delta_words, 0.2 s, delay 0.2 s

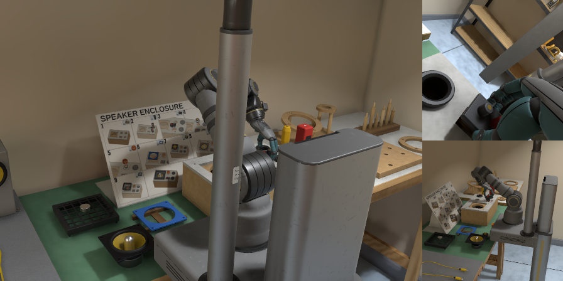R 201 567 1269, 0 100 1, 57 1 -82, 36, tips 13 17 104, 20 65 105, 5 65 105. Base. Camera 729, 2 38 92, 100 -5 0

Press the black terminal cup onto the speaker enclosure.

R left 1 down 14 near 1 ccw 1 close 15t503527492i499486497m500486496
